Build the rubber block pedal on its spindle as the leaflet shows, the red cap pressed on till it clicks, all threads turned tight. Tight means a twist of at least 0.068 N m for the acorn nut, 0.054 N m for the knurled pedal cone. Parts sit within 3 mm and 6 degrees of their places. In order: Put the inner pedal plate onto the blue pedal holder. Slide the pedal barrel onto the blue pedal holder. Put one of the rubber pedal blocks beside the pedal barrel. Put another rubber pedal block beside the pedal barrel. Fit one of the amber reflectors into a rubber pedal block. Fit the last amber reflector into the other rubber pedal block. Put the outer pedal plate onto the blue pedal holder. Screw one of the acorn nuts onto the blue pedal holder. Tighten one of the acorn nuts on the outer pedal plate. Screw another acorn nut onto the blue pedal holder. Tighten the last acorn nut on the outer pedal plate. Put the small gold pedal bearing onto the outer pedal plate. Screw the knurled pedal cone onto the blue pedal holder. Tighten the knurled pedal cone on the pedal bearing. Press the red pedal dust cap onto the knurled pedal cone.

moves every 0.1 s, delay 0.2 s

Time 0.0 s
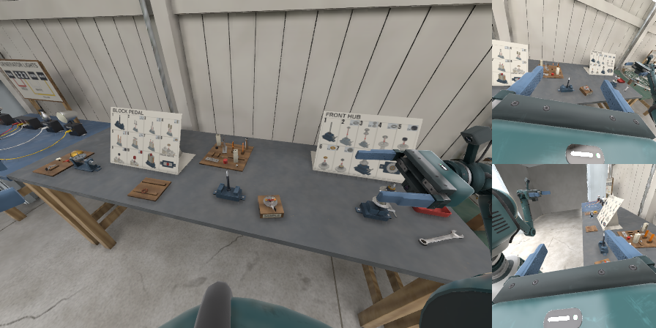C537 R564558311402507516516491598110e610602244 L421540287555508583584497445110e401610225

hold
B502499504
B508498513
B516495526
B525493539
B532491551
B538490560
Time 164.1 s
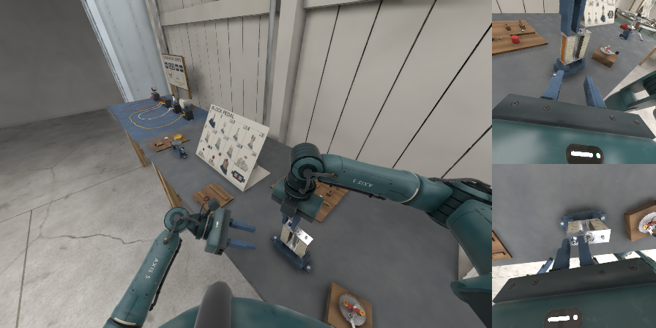C537 R533609313501600499575499434016e604567296 L506619308594535496496500400040e435620241

R501479500501499500500e502483504
R502477502502495499500e503477505
R505483505502490498500e503482503
R509490509502486497500
R512495512503483496506
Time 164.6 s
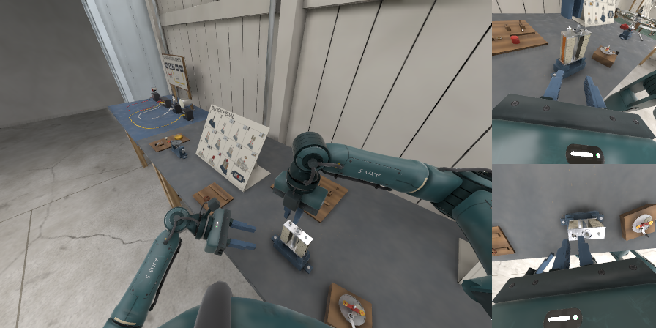C537 R533601313501600501578499437016e604561298 L506620308594535496496500400040e435620241

R512498513504481496500
R511500513505481497500
R511500513505482497500
R511500512504482496500
R511501512504481496500
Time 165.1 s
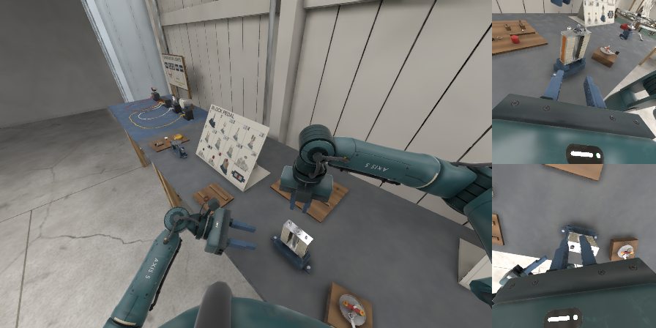C537 R539599319506600507592498462022e607558296 L506619308594535496496500400040e435620241

R511501512504481496500
R511501511504482496500
R510501512505482496500
R510501512505481496500
R510501512504481496500
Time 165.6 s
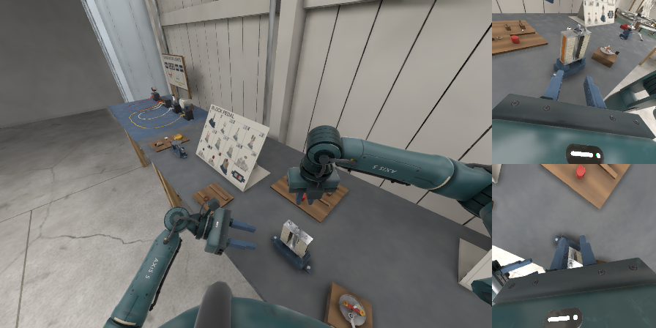C537 R545600326508598518600492498022e610556293 L506619308594535496496500400040e435620241

R510502512504481496500
R510502513504482497500
R510502512504482497500
R510502512504482496500
R510503512505481496500
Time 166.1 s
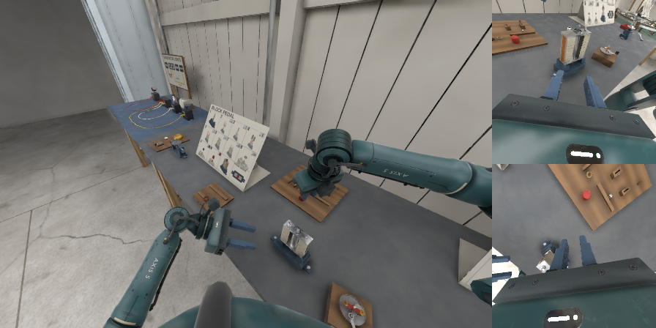C537 R550600332507596528595485528022e615555289 L506619308594535496496500400040e435620241

R510504512504481496500
R510504511504482496500
R510504511504482497500
R510505511502481497500
R510505510498481496500
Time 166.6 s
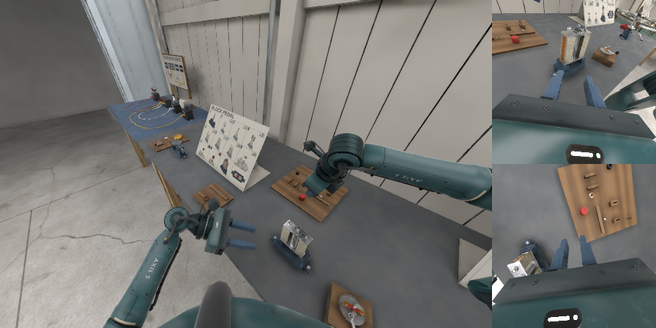C537 R556602339502593537577475559022e620555283 L506619308594535496496500400040e435620241

R509506510496481496500
R509506510496482496500
R510507509496482496500
R510507509496481496500
R510507510496481496500
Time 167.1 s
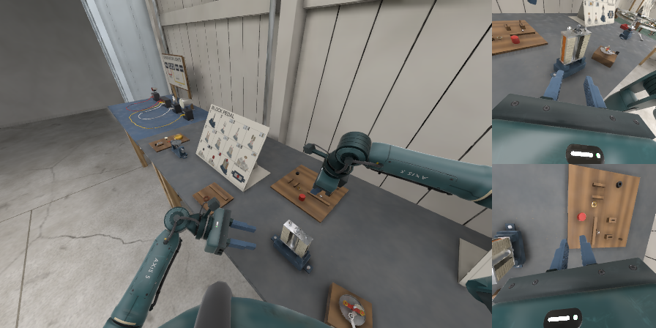C537 R561605344496594533551474582022e622554280 L506619308594535496496500400040e435620241

R510508510496481496500e498496504
R510508509496482496500e498496504
R510508509496482496500e497502504
R510509509496481496500e496503505
R511510509496481496500
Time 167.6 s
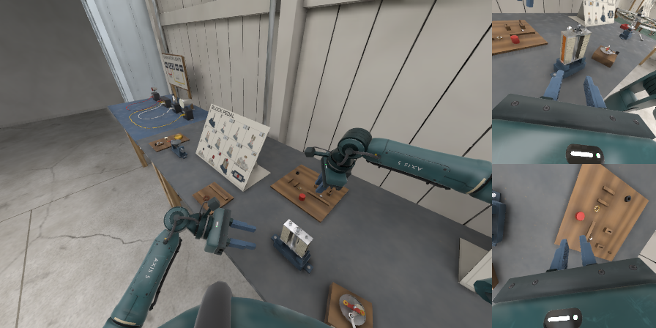C537 R566609349493597525521477595022e621553281 L506619308594535496496500400040e435620241

R511509509496482496500
R511509509496482496500
R511510510496481496500
R512510511496481496500
R513512512496481496500
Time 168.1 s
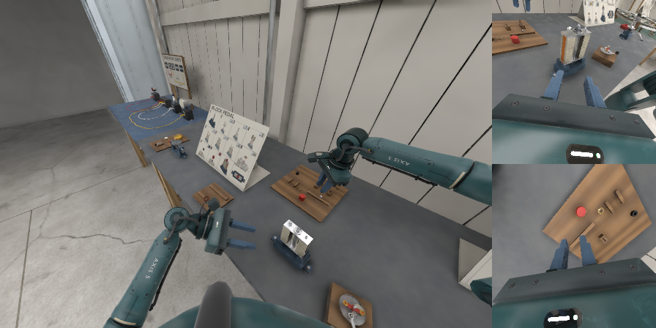C537 R572614354493599514483485598022e618555285 L506619308594535496496500400040e435620241

R515514513496482496500
R515514513496482496500
R513513511496481496500
R510511509496482496500
R509510507496484496500
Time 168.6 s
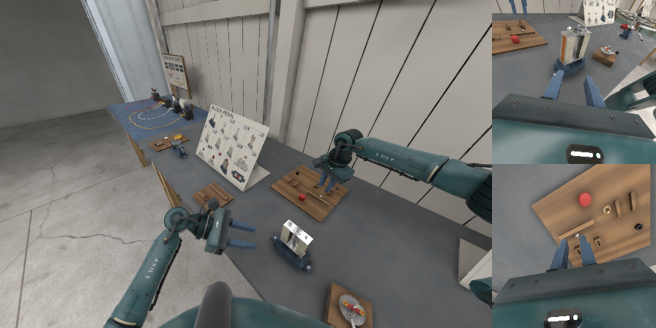C537 R578620360496600505454494588022e613557290 L506619308594535496496500400040e435620241

R507511507498490498500
R506512506
R504509503
hold
hold
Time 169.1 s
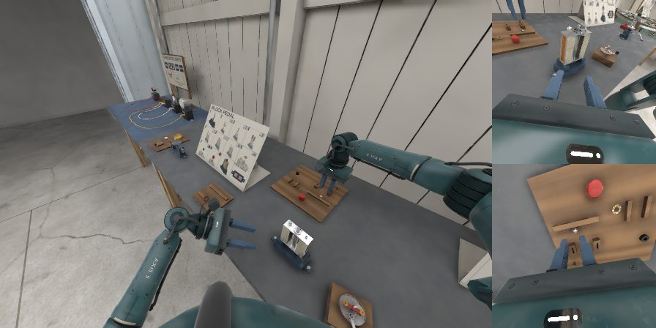C537 R583627364500600500435500576022e608559295 L506619308594535496496500400040e435620241

R500500500
R500502501
R499512501
R498523501
R499525501
R500520501
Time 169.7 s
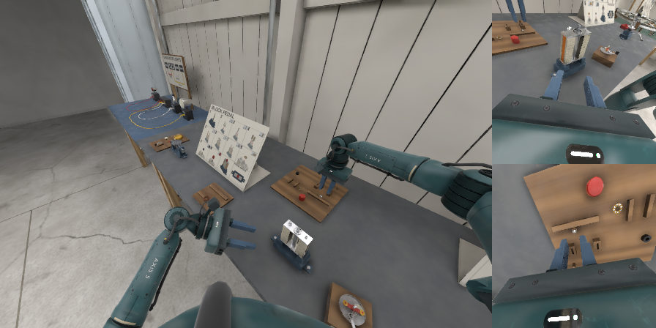C537 R583628364500600500435500576022e607560295 L506619308594535496496500400040e435620241

R499511501
hold
hold
R500499500500500500478
hold
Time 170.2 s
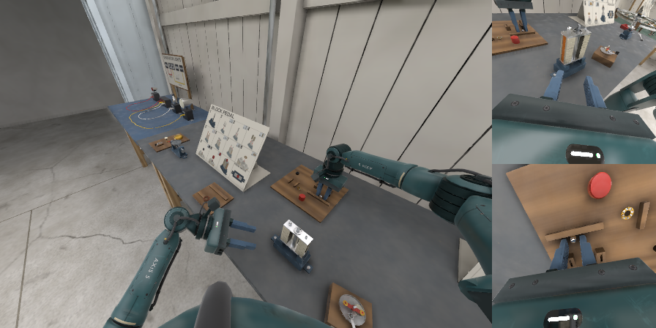C537 R583638365500600500435500576022e605564296 L506619308594535496496500400040e435620241

hold
hold
hold
hold
R500486500
R500471500
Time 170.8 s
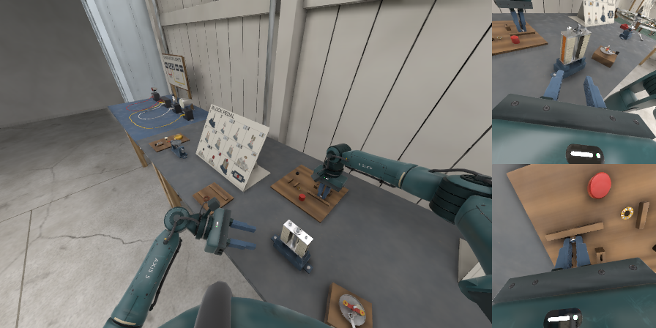C537 R583638365500600500435500576010e605564296 L506619308594535496496500400040e435620241

R499463498501498499500
R497466495502495499500
R494470490504490498500
R490475486505486496500
R487480484506483496500
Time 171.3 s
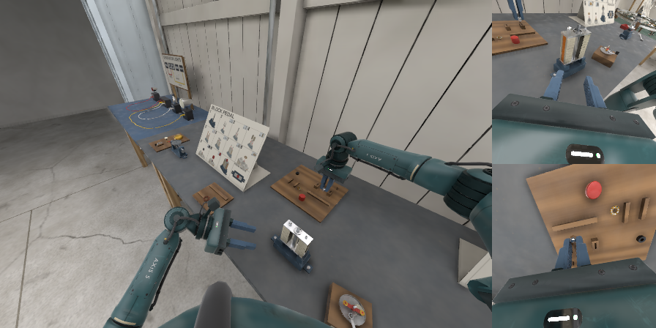C537 R582624364501600502433499574010e609558294 L506619308594535496496500400040e435620241

R487484483507483496500
R487485483507483496500
R487486483506483496500
R487486483506482496500
R487486483506482496500
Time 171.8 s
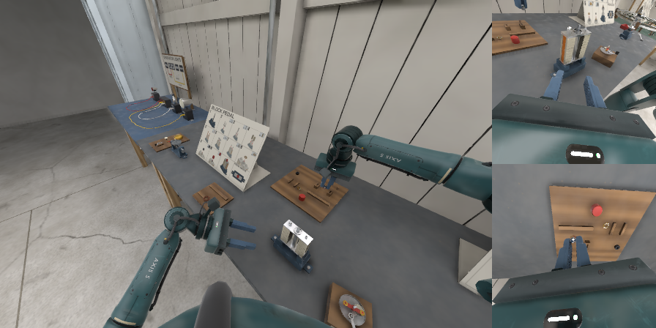C537 R576614356506599515414498551010e616554287 L506619308594535496496500400040e435620241

R487486484507483496500
R487487484507483496500
R487489483507483496500
R486490483506483497500
R486490483506483497500
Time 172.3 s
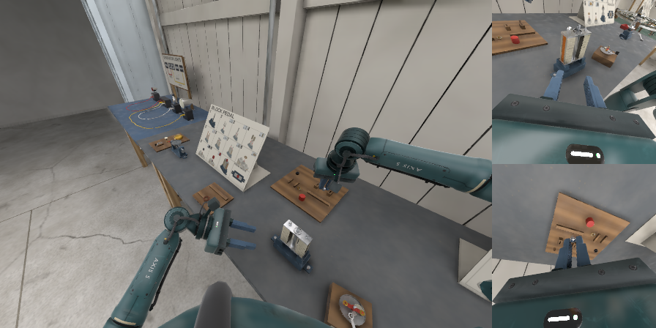C537 R569606347507595529402500521010e621552281 L506619308594535496496500400040e435620241

R486491483506483496500
R486493482502483496500
R486494481496483497500e500495500
R486495480493483497500e500492502
R486496479492483497500e498495504
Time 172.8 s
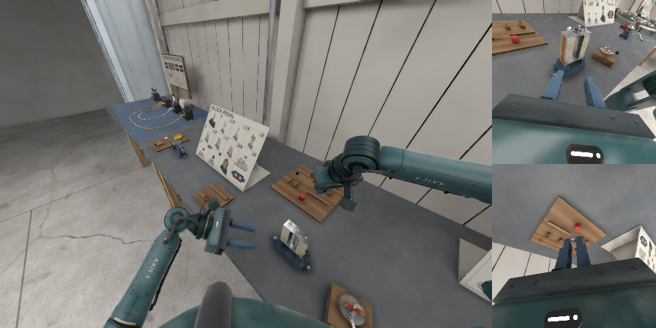C537 R562601337502592540401506490010e624550277 L506619308594535496496500400040e435620241

R487498479492483496500
R486498480492483497500
R486499480492483497500
R487500479492483497500
R487500479492483496500
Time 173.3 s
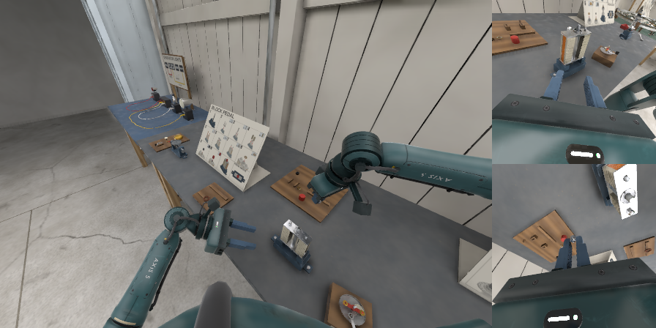C537 R554599327497596527409508459010e623548279 L506619308594535496496500400040e435620241

R487500479492483497500
R487500480493483497500
R487501479493483497500
R487501478492483497500
R487502478492483497500
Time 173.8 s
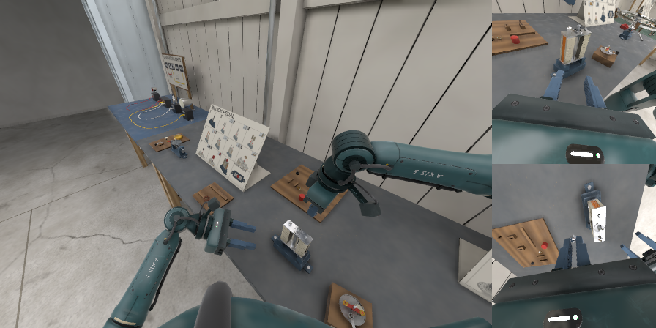C537 R548599316496599513425506434010e620548284 L506619308594535496496500400040e435620241

R489506482494487497500
R492510487496491498500
R495512491498495499500
R496512494499498500500
R498507498
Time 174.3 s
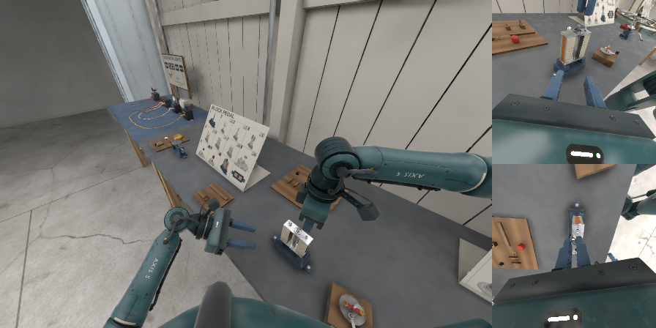C537 R541602306500600500448500415010e614549290 L506619308594535496496500400040e435620241

hold
hold
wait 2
R500501500
R500503500
R500504500
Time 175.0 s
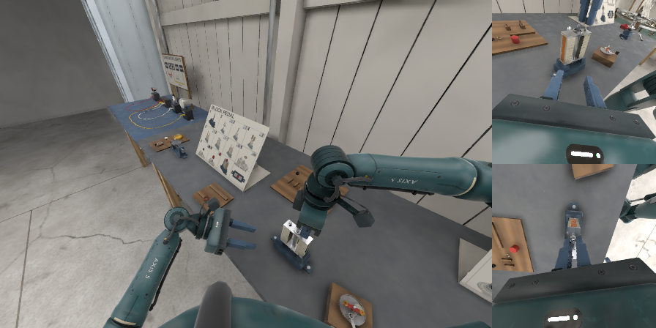C537 R540605304500600499449499414010e614551291 L506619308594535496496500400040e435620241

R500504500501500500500
R500504500
R500503500
R500503500
R500503500
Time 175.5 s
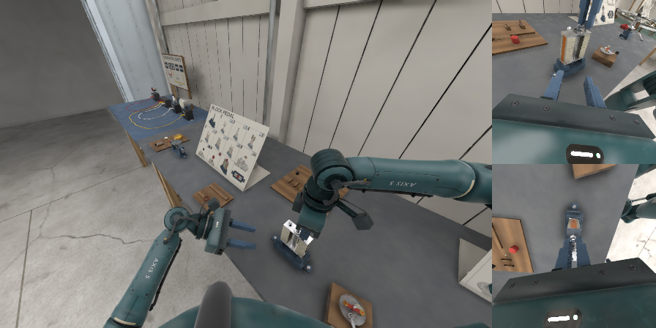C537 R540606304500600500449500414010e614552291 L506619308594535496496500400040e435620241

R500503500
R500503500
hold
R500500500
hold
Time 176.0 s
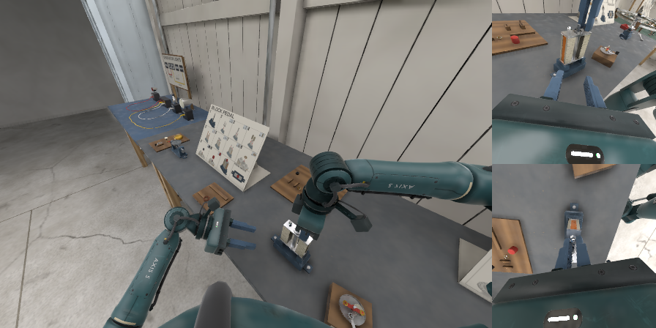C537 R540608304500600500449500414010e614552291 L506619308594535496496500400040e435620241

hold
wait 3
R500500500500500500510
R500500500500500500505
hold
hold
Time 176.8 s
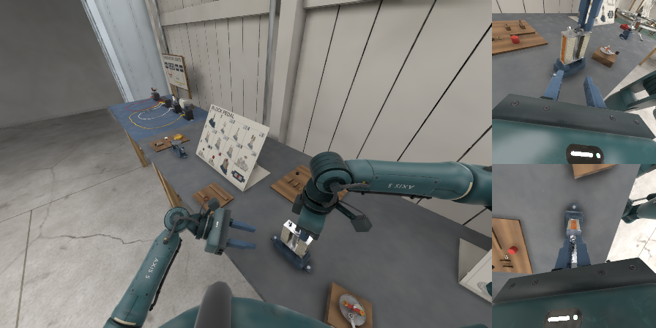C537 R540608304500600500449500414014e614552291 L506619308594535496496500400040e435620241

R501500500500502500500
R501500499500507500500
R502500499500512501500
R503500498500516501500
R503500498500516500500
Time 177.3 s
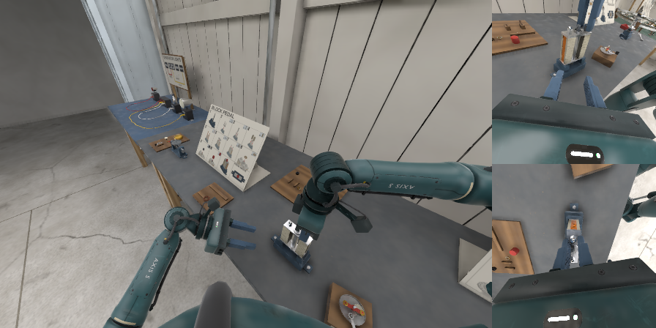C537 R541608304500600500446500416015e614552290 L506619308594535496496500400040e435620241

R502500499500513500500
R501500500500509500500
R501500500500505500500
hold
hold
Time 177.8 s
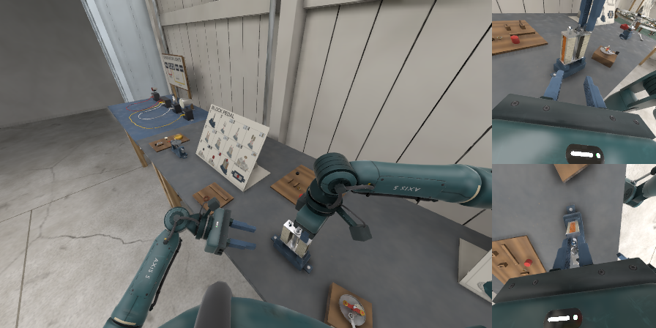C537 R542608303500600500428500431015e615553289 L506619308594535496496500400040e435620241

R500500500500500500485
hold
hold
hold
R500500500500501500500
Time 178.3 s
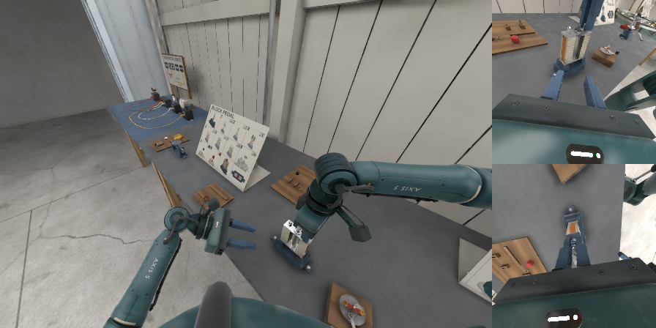C537 R542608303500600500426500433010e615553289 L506619308594535496496500400040e435620241

R500500500500512500500
R500500500500526500500
R500500500500540500500
R500500500500551500500
R500500500500556500500e501500500
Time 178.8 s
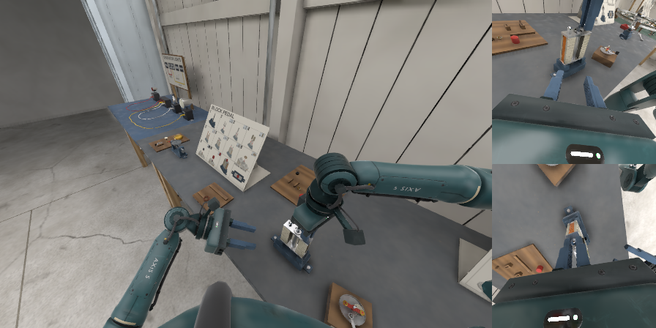C537 R542608303500600500411500454009e615553289 L506619308594535496496500400040e435620241

R500500500500556500500
R500500500500556501500
R500500500500555501500
R500500500500543500500
R500500500500528500500e501498500
